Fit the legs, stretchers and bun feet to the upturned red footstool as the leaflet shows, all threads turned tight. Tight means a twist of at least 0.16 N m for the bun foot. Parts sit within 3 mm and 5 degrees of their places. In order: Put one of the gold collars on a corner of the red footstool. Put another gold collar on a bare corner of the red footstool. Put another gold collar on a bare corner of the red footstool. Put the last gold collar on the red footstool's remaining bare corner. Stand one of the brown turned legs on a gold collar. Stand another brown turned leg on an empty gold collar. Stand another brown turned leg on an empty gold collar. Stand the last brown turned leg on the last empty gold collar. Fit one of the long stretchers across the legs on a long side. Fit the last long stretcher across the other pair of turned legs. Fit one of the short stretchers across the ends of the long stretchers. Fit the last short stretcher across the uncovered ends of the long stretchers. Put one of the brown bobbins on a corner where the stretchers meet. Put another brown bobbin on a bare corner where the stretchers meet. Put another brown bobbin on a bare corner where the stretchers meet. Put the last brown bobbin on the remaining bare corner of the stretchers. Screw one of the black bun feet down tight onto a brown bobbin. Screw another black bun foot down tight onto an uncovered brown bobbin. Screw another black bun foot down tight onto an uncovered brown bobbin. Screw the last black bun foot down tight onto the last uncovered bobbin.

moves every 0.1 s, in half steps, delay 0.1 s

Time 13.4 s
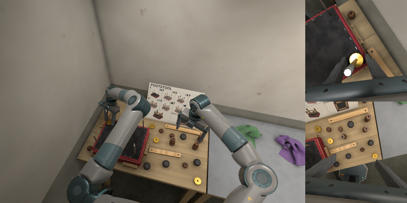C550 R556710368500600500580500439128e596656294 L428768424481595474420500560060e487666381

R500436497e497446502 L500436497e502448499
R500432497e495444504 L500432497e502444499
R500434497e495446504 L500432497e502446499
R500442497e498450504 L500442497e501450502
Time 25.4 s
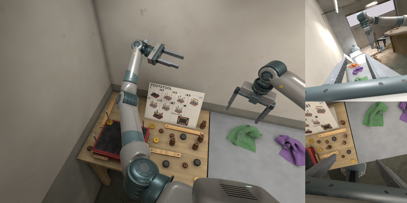C550 R613667371500600500582500442128e657612298 L543649444589507455455524414060e469675395

L412726498531504552500e432506475
L396714488527508553500e437504476
L384700480523512548500e442504475
L377682470519516546500e447502475
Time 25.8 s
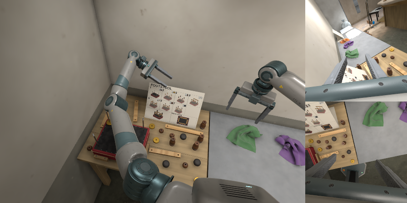C550 R613667371500600500582500442128e657613298 L530689445582541460447525419060e455677390

L372664464515518542500e451500477
L371644460511518540500e457500478
L373626456507518535500e461498480
L379608453505520532500e467498478
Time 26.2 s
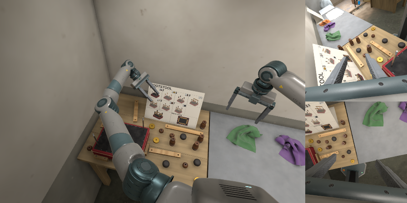C550 R613667371500600500582500442128e657613298 L508719440565564458434518427060e445678385

L387592454504518527500e471500482
L398576456501518524500e478498485
L411560459501516520500e481498489
L425546463500514516500e487496493
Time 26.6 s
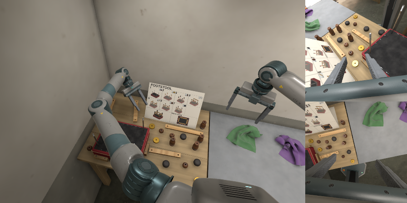C550 R613667371500600500582500442128e657613298 L488736433548574453425508435060e438677381

L438536470500510513500
L453524476500508510500
L471514482
hold
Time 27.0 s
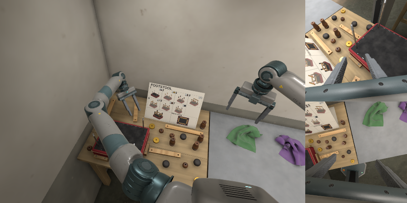C550 R613667371500600500582500442128e657613298 L476744428539577450420502440060e434676379

L495500494500500503500
hold
hold
hold
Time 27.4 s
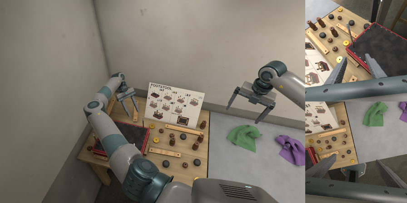C550 R613667371500600500582500442128e657613298 L474745427537578450420500441060e433676378

hold
L503496498
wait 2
L502496499
hold
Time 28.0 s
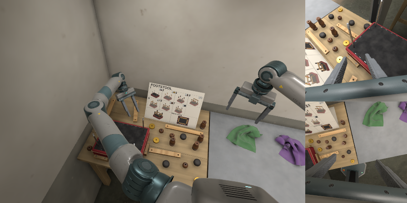C550 R613667371500600500582500442128e657613298 L475745427537578450420500441060e433676378

hold
hold
L510492497503504500500
L522494498505508503500
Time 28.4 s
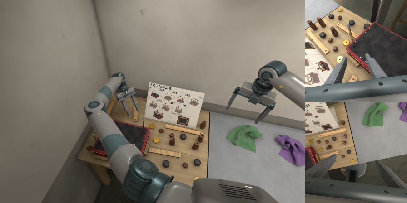C550 R613667371500600500582500442128e657613298 L475745428537578450420500441060e434676379

L545522502512516508500
L568558505517522512503
L582588506523526513500
L583598508523526513500
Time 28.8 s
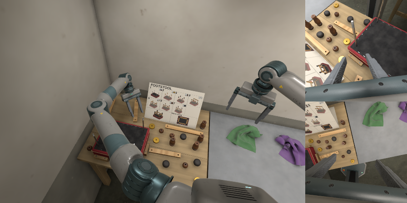C550 R613667371500600500582500442128e657613298 L483750429528583452414500449063e437677380

L581602509524526511500
L580602511523526510500
L579604509525524509500
L573604508523522507500
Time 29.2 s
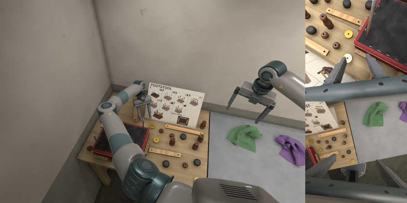C550 R613667371500600500582500442128e657613299 L497768431516590460407500463063e446685384

L555592505518516506500
L537574504512512503500
L518544501
hold
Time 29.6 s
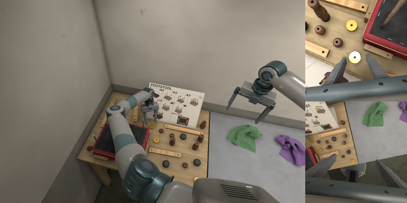C550 R613667371500600500582500442128e656613299 L506784432509594467404500472063e455693385

hold
L500498497
hold
hold
L505508491
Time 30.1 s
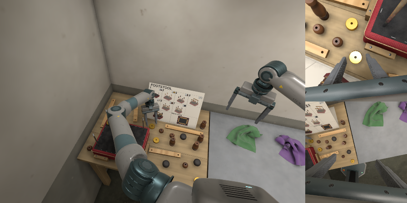C550 R613667371500600500582500442128e656613299 L506786432509594468404500473063e456694385

L508518484
L508528484501500502500
L504530489
L502520496
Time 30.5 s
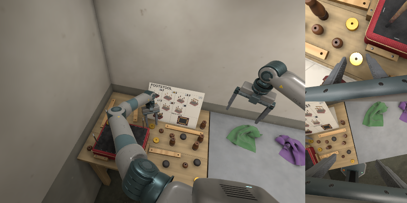C550 R613667371500600500582500442128e656613299 L507788431509594469404500473063e457695385

L500510497
hold
L500498497500498500460
L500496497500498500460
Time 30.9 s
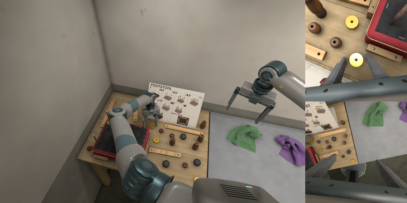C550 R613667371500600500582500442128e656613299 L507792430509595469404500473063e458697384

L500496497500500500460
L500496497500500500490
L500496497500500500490
L500496497500500500490
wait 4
L500476497
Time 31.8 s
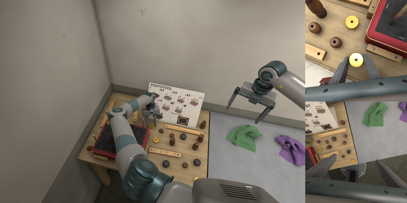C550 R613667371500600500582500442128e656613299 L507792430509594468404500472046e458697384

L499450496
L494414492
L487388487
L478374479
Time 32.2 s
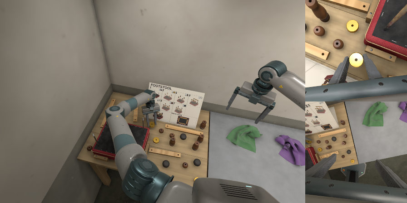C550 R613667371500600500582500442128e656613299 L507783430509595469404500472046e454693384

L470370472
L464372467
L459374464
L457374462
